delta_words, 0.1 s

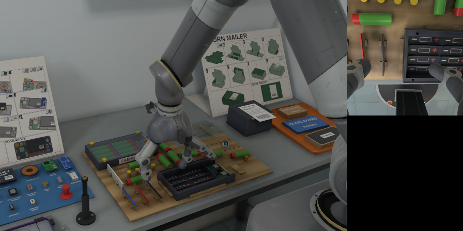R 31 635 899, 4 100 8, 85 -7 52, 86, tips 0 -63 176, 30 125 157, 0 46 178, -30 125 157. Camera 720, 3 47 88, 100 -7 0

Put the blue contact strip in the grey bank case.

R left 35 down 1 near 21 tipnear 1 tipright 1 close 19t500510500i500500500m500488500r500500500
